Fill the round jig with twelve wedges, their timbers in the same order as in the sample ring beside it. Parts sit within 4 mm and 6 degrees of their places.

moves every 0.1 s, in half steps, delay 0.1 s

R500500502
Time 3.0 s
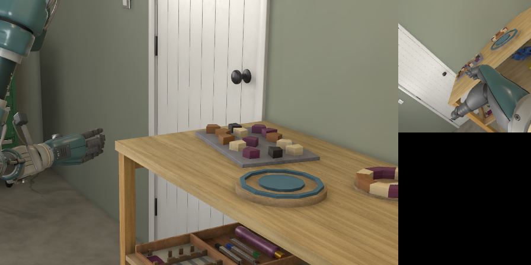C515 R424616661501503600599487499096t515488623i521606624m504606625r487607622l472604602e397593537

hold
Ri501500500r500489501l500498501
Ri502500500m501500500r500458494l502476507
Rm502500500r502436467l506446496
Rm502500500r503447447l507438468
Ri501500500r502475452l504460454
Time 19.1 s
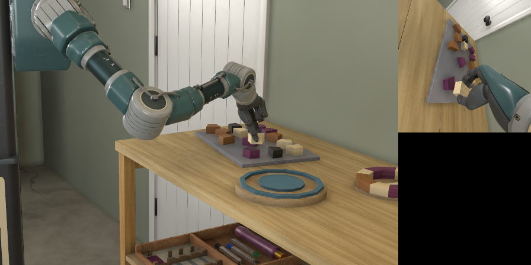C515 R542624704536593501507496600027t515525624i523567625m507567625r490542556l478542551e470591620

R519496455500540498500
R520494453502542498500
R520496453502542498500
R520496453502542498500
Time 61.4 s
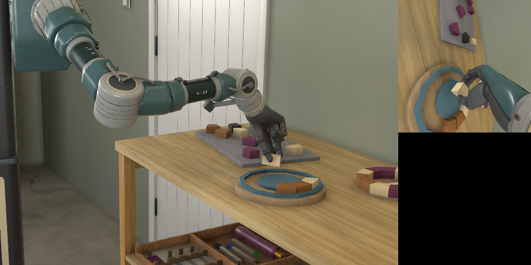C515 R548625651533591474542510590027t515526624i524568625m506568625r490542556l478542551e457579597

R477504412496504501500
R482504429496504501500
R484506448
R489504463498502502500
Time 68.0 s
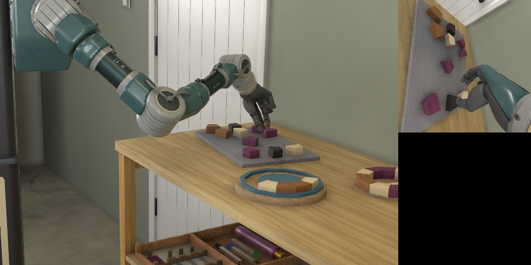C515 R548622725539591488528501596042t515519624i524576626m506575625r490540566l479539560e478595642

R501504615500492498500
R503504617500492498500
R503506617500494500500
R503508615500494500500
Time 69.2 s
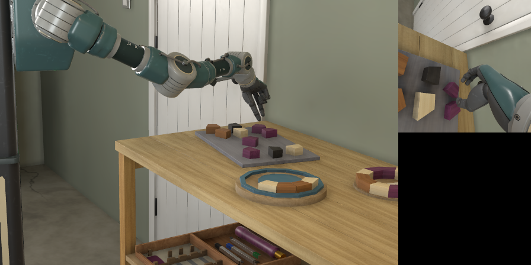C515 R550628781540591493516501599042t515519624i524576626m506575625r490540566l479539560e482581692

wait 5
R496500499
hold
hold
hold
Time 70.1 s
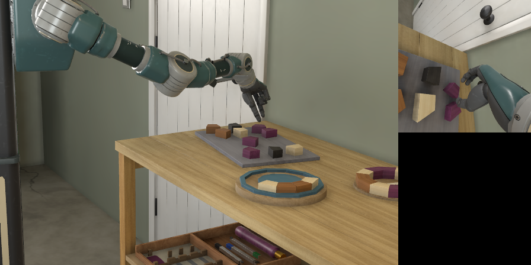C515 R550628781540591493516500599042t515519624i524576626m506575625r490540566l479539560e483581692

R496510499
R494522499500502498500t500502500i500497500m500498500e498500502
R494530499t501505499i500496499e500498502
R496528499t500502500i500498500m500498500e501492504
R498526500e500492508
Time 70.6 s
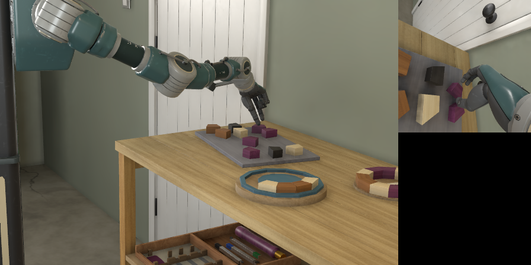C515 R550632781541591493517500599038t515520624i524573626m506574625r490540566l479539560e483581692

R496520499i500501500e500494508
R496512499t500499500e501494506
R496504499e503492505
hold
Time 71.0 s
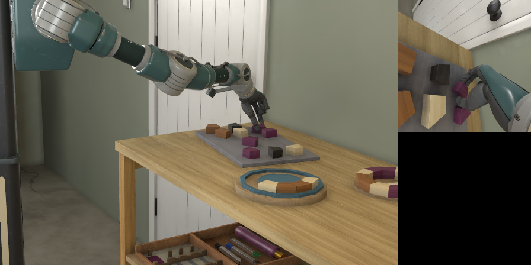C515 R550636781541591493517500599037t515521624i524573625m506573625r490540566l479539560e483580692

hold
hold
Rt500505500i500495500m500495500
hold
Ri500495500m500495500
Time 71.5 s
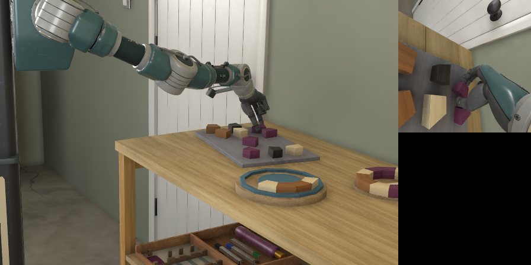C515 R550636781541591493517500599036t515521624i524573625m506573625r490540566l479539560e483579692

Rt500504500i500495500m500495500
Rt501506499i500497499m500497499r500500499l500500499
Rt501514496i499494498m500494497r500500497l500500497
Rt502521494i499492497m500492496l501500497
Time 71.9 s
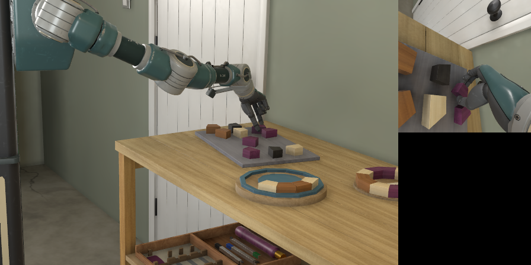C515 R550636781541591493517500599029t515524625i524568625m506568626r490540566l479539559e483579692

Rr500500497
Ri499490498m499490497r500500497l501501498
Rl501500498
Rr500500497l500500498
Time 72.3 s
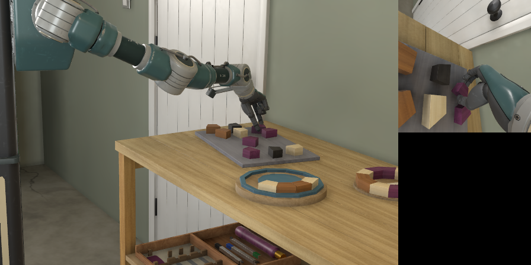C515 R550636781541591493517500599027t515526624i524568625m506568625r490540562l479540556e483579692

Rr500500497l500500498
hold
Rm500491497r500501497l500501498
R498490500
R498480500
R496466499r500501499l500501499e518478493
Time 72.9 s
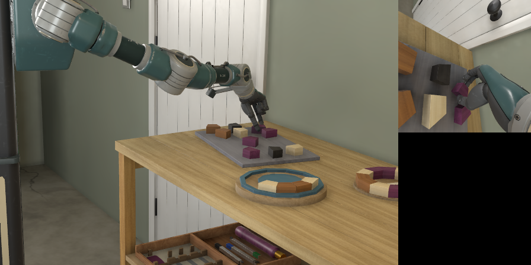C515 R550636781541591493517500599027t515526624i524568625m506568625r490540558l479540553e483579692

R495458495
R494460470500506502500
R490470441498510502500r499501499l500501499
R487480412498516502500
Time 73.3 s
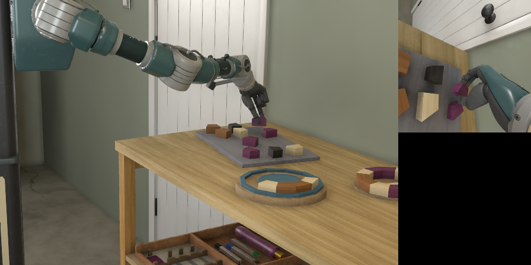C515 R550629779540591493518500598027t515526624i524568625m506568625r490541557l478541552e487576687

R485486395496518501500
R486488387496520501500
R484490387496520501500
R484494387496520501500
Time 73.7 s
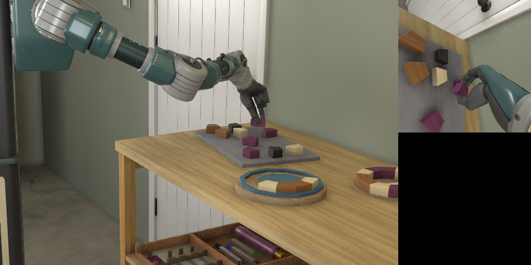C515 R548626759539591486530502595027t515526624i524568625m506568625r490542556l478542551e490579666

R486496387495520503500
R488496387495520503500
R486496387496520501500
R484498387496520501500
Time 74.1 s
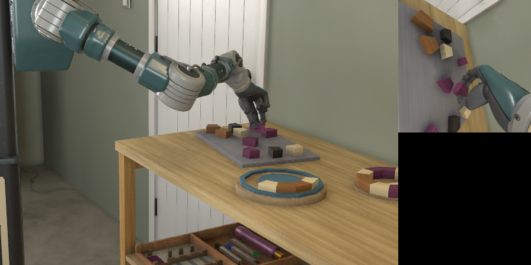C515 R546625735535591479543504590027t515526624i524568625m506568625r490542556l478542551e488581647

R486498387495520503500
R488498387495520503500
R486498387496520501500
R486498387498518502500
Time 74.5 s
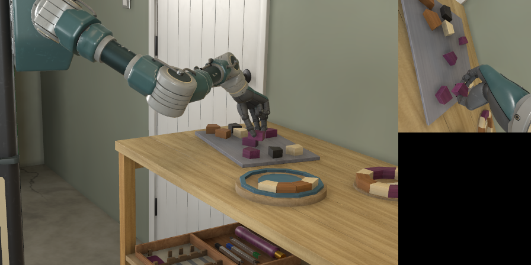C515 R544624712531591472555507583027t515526624i524568625m506568625r490542556l478542551e483580629

R486498387497518504500
R486500387497520504500
R486500389495520503500
R486500387496520501500e457462430
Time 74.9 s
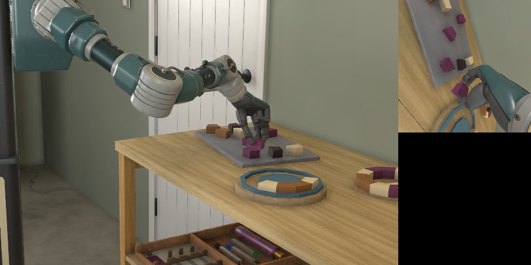C515 R541624689526591468565509575027t515526624i524568625m506568625r490542556l478542551e475576612

R486500387498520502500
R487502385498520502500
R488502389497520504500
R489502394497518504500
